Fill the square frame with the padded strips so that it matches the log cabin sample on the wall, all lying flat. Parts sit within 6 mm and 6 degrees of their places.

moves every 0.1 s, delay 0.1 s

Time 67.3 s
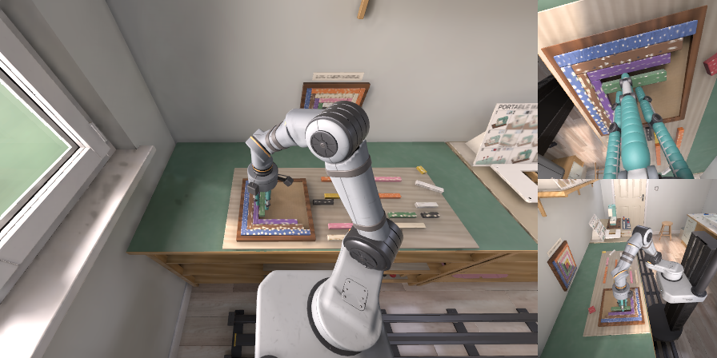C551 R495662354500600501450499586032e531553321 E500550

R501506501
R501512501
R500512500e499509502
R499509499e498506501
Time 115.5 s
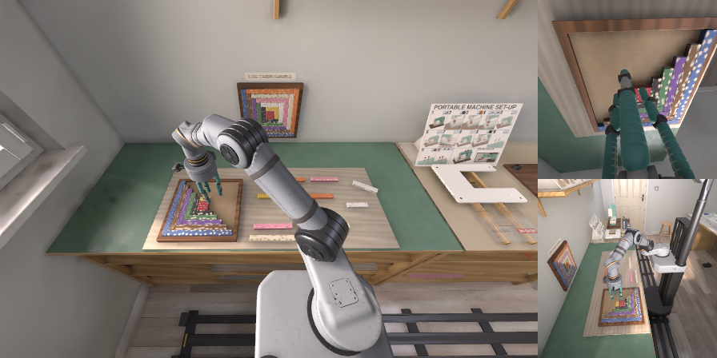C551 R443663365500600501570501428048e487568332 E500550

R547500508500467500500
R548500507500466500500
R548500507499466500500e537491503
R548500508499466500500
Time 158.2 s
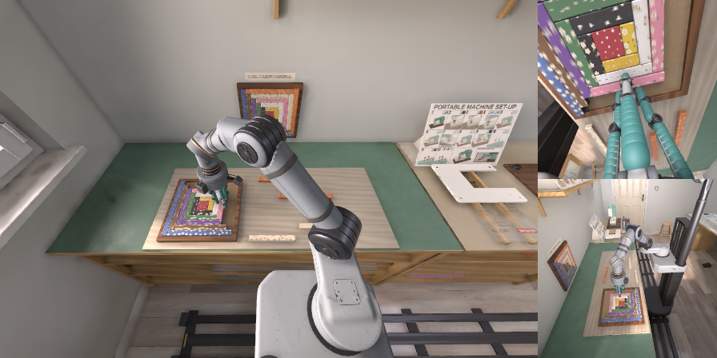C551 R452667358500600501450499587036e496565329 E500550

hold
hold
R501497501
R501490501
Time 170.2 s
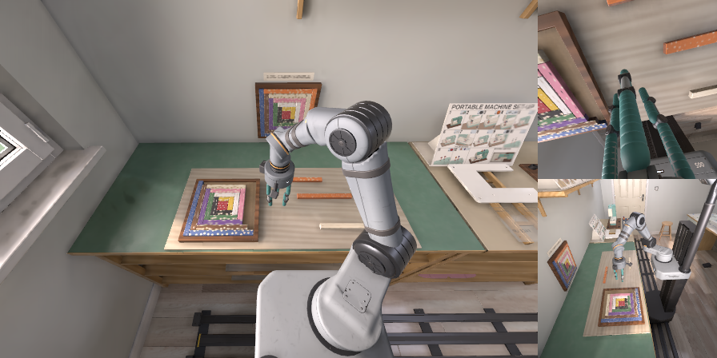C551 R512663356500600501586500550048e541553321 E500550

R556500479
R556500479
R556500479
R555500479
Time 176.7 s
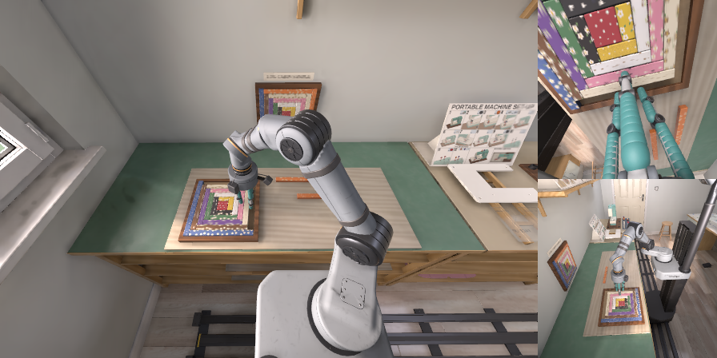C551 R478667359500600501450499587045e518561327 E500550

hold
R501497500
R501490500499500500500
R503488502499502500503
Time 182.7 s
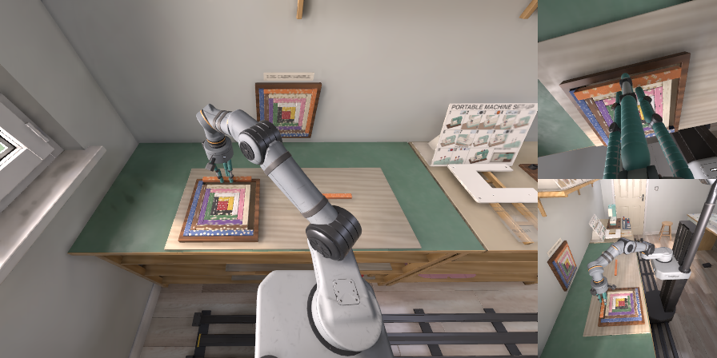C551 R454662386500600501587499550032e495578344 E500550

R500510498
R499509498
R498505498
R497502497
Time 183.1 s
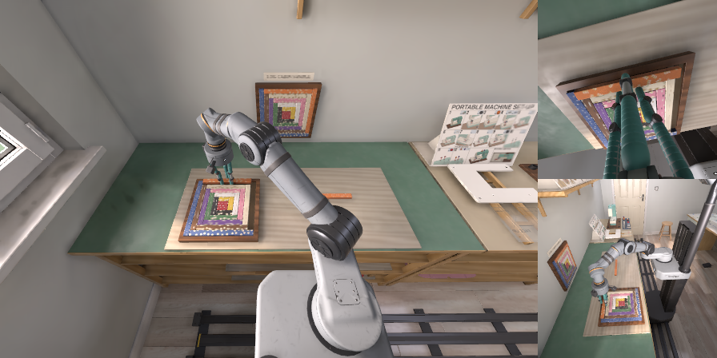C551 R453665385500600501587499550032e495579344 E500550

R497501496
R498501497
R498502499
R499503500
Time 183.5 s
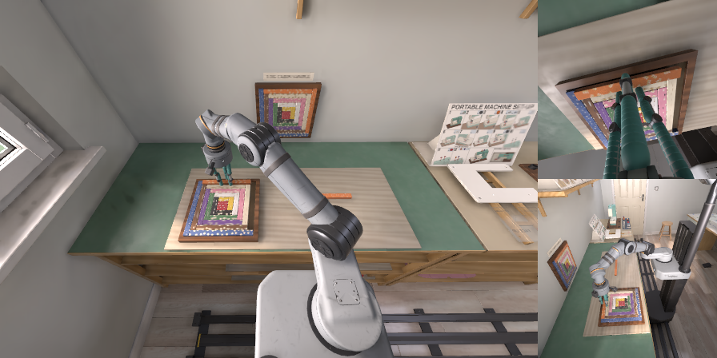C551 R453665384500600501587499550032e494579344 E500550

R499504500
hold
R499502500
hold
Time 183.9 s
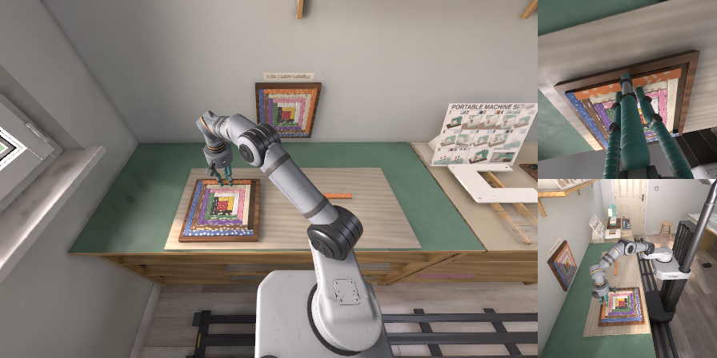C551 R453667385500600501587499550032e494580344 E500550

hold
R499500500500500500513
hold
hold
hold
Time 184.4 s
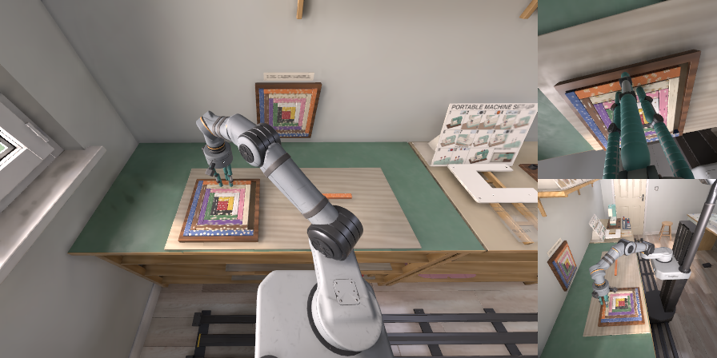C551 R452667384500600501587500550040e495580344 E500550

R501499500
R501493500
R502488500499500500503
R507490499
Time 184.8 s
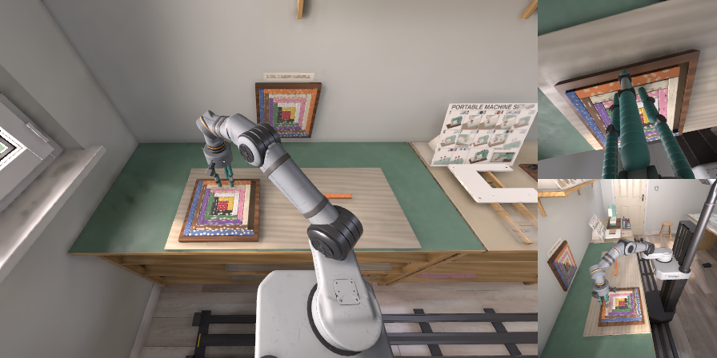C551 R453666384500600501587499550045e495579344 E500550

R515496498
R530499496
R544498494
R555498492
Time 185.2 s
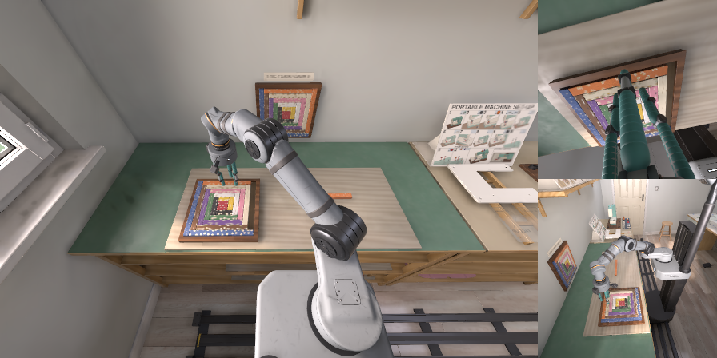C551 R460663383500600500587500550048e501575343 E500550

R560499491e548480490
R563500491e549483489
R563500490
R562500491
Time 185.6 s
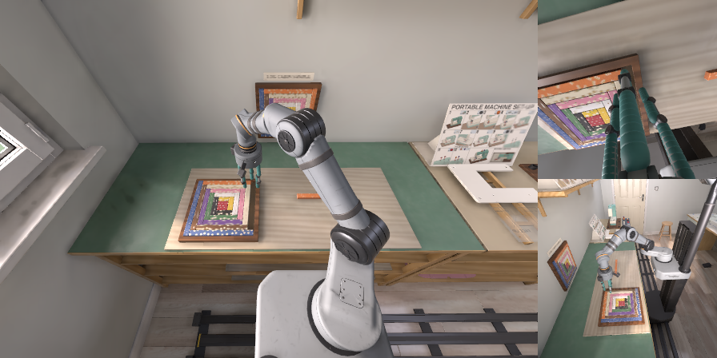C551 R485663380500600501586500550048e521565338 E500550

R562500491
R562500491
R561500491
R562500491
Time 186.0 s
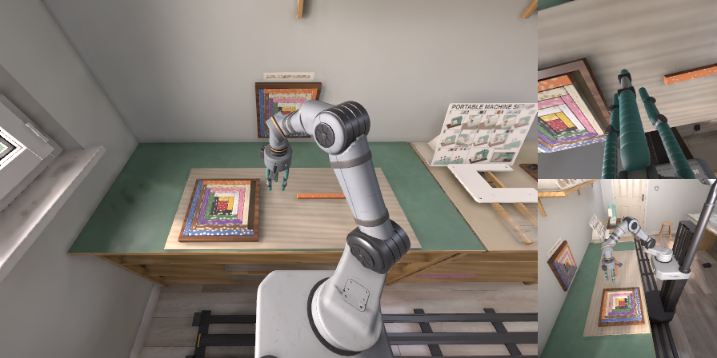C551 R512663376500600500586500550048e540558332 E500550

R563500491
R562501491500500500500
R561503492
R557504492
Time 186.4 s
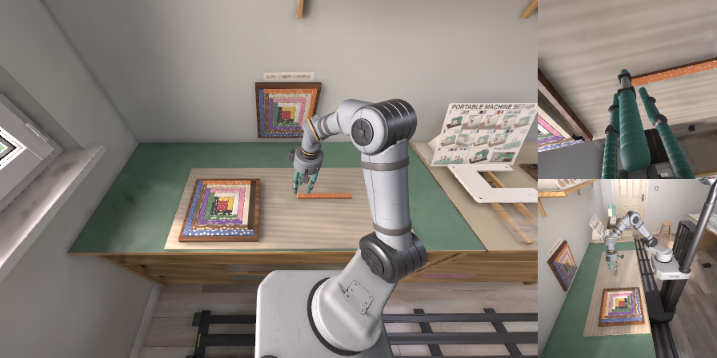C551 R539663372499600501586500551048e557554326 E500550

R549506493
R534506495
R521506497
R510504499
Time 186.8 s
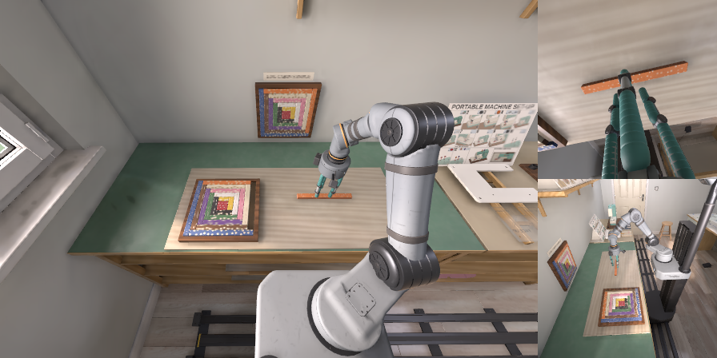C551 R560665369499600500586501550048e568553323 E500550

hold
R500500500
hold
R500501500
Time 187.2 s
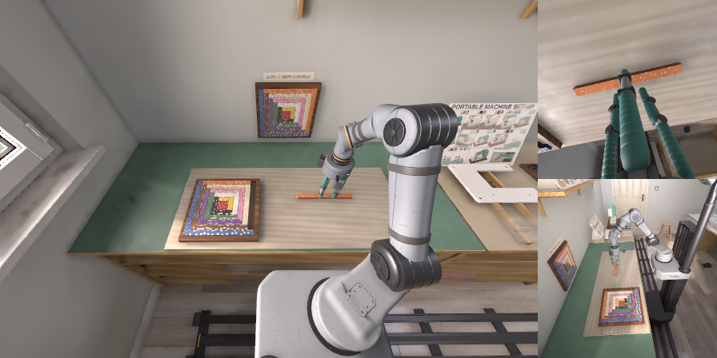C551 R563666369500600500586500551048e569554323 E500550

R500506500e501505501
R500511500
R500510500
R500508500500500500479
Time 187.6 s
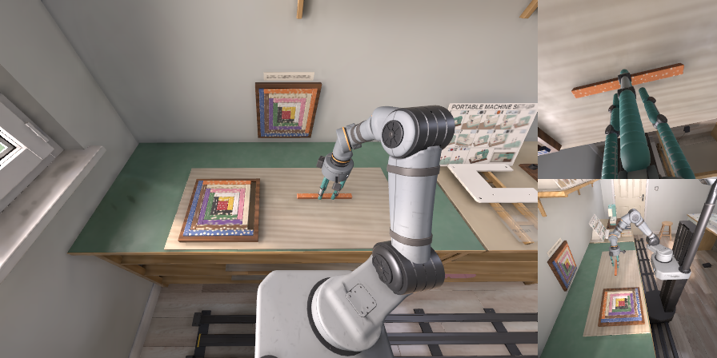C551 R562668369500600500586500550048e570555324 E500550

hold
hold
hold
hold
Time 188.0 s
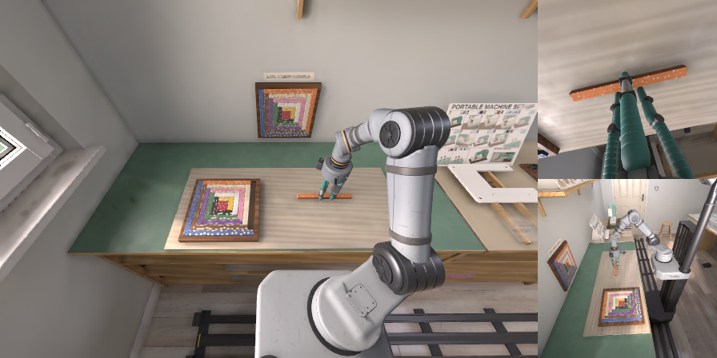C551 R563670369500600500586500550034e569556325 E500550

hold
hold
R500500500500500500492
R500498500
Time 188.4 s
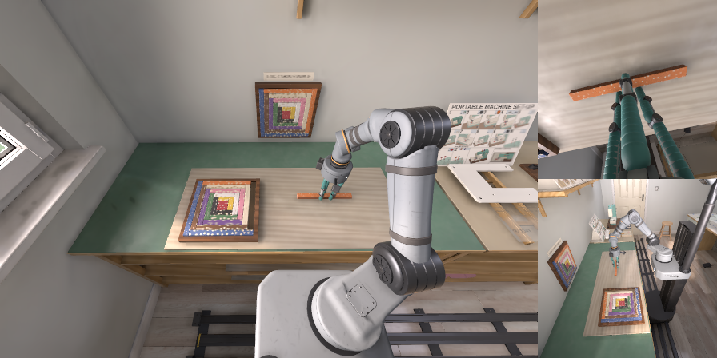C551 R563670369500600500586500550032e569556325 E500550

R500490500
R498482500500499500500
R493480499500495500500
R486483498500491500500
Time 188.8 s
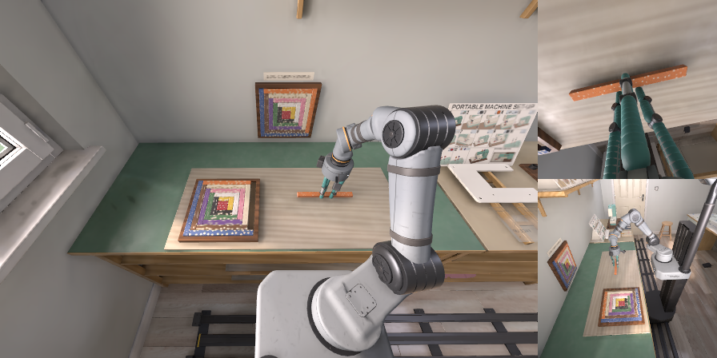C551 R562668369500600500586500551032e570554323 E500550

R473487497500483500500
R459490495500474500500
R449494494499469499500
R445497494499468500500
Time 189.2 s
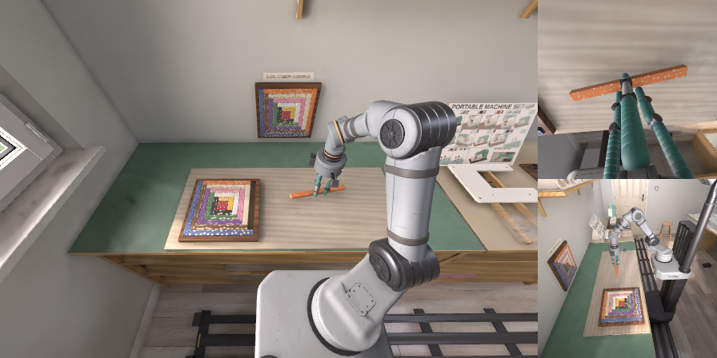C551 R551660367500600501571500571032e564551320 E500550

R443500494500467500500
R442500493500467501500
R442500493500467501500
R442500494500467501500
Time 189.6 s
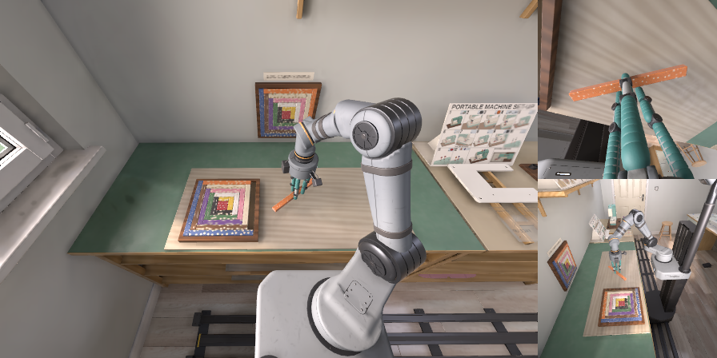C551 R530660365501600500534499594032e550552322 E500550

R442501493500467500500
R442502493500467500500
R447503494500470501500e468510504
R454504495500474501500e472510503
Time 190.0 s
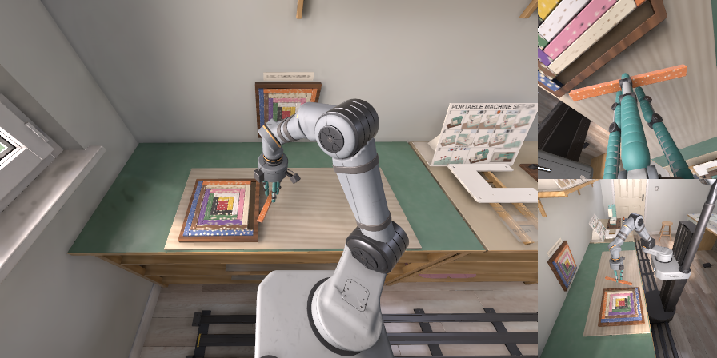C551 R504660362501600500485500599032e534554325 E500550

R469504497500481501500e480509503
R480504499501488501500
R491502499
R498501499500499501500
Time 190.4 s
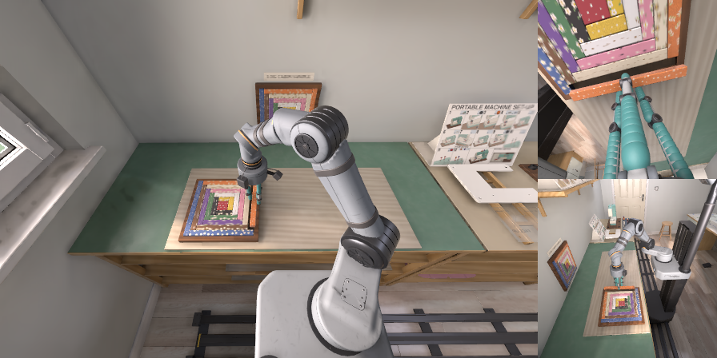C551 R486662360501600501451500587032e525558326 E500550

hold
R501500501
R500500501
R499504500
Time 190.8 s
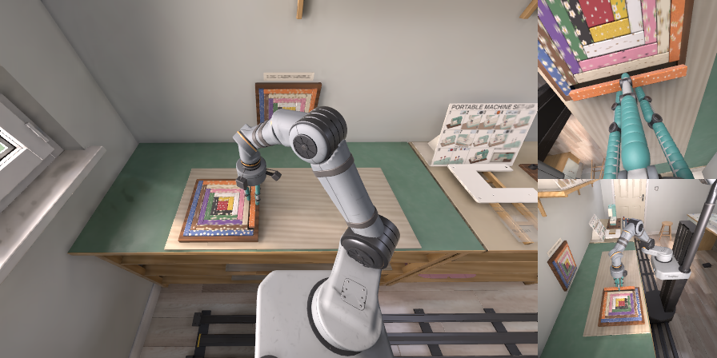C551 R486662360500600500450500586032e525558326 E500550

R498508499
R498507499
R498505498
R497502497
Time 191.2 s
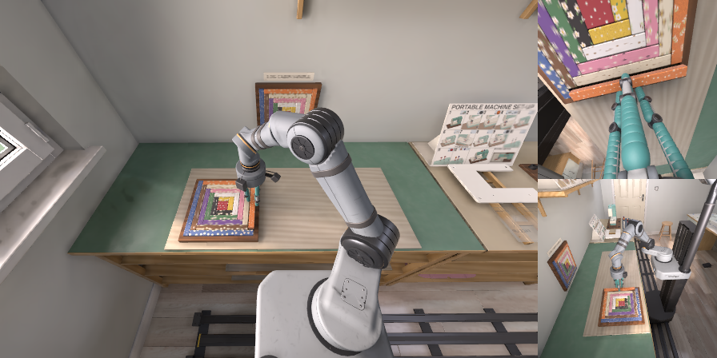C551 R485664360500600500450500587032e524560327 E500550

R497501496
hold
R499501499
R500503500
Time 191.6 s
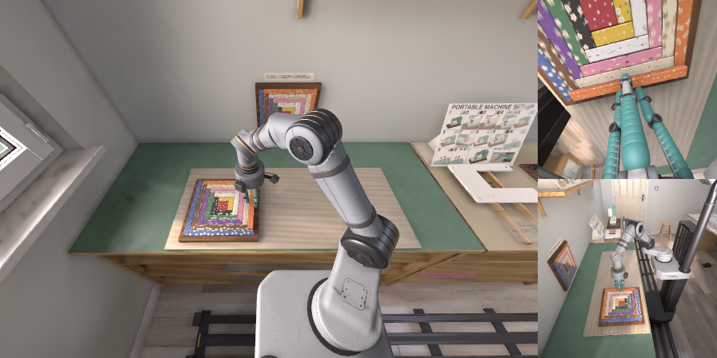C551 R484665359500600501450500586032e523560326 E500550

R500505500
R500504500
hold
hold
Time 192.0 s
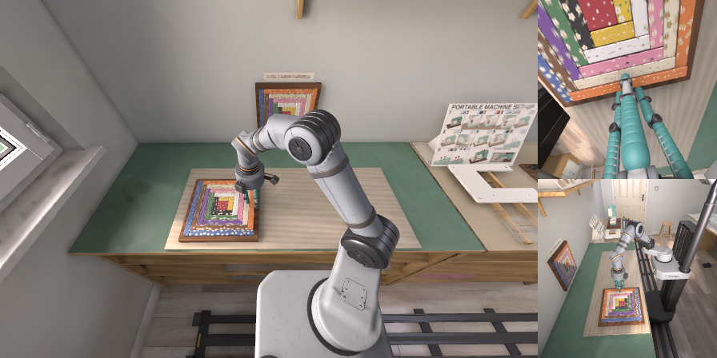C551 R484667359500600500450500586032e522560327 E500550

R500500500500500500513
hold
hold
hold
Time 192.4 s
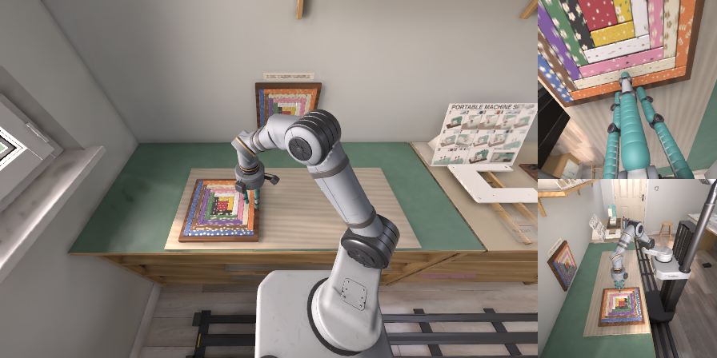C551 R484667359500600500450500586041e522560327 E500550

hold
hold
R500497500
R500490500
R503475500499500500515
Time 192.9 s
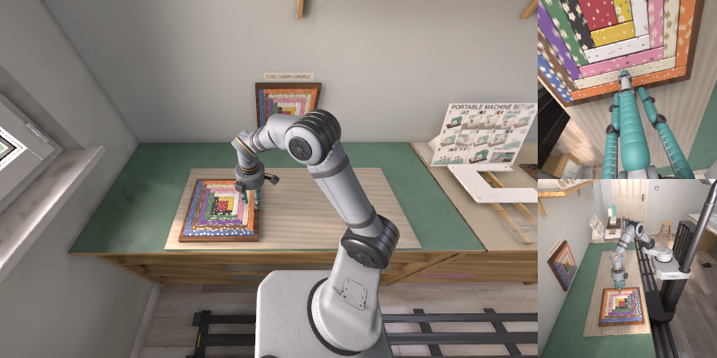C551 R484666359500600500450500586045e523560327 E500550

R510457499
R523452498
R538462496500500500500
R549478496
